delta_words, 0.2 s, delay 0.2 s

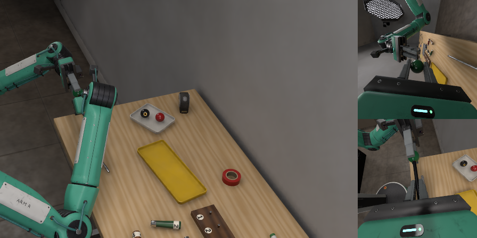R -204 1057 1294, -30 73 61, 90 1 44, 9. L -242 1056 1369, 43 9 -90, 6 99 12, 34. Camera 1265, 5 64 77, 100 -8 0

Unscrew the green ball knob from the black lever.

R down 1 open 23 L right 0 tipaway 0 close 33
